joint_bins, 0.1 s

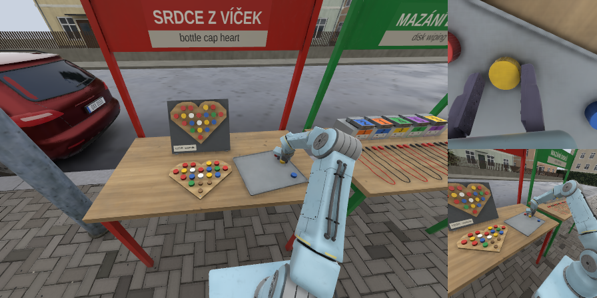R joints 37 54 26 80 -60 46 -135, 669 -275 27, 23 -25 -94, -71 -70 1, 42. Torso joints 508. Base. Camera 26 176 659, 78 -8 -62, -10 -100 0

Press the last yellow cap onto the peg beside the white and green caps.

129 129 130 128 125 129 130 147 128 128 128 128
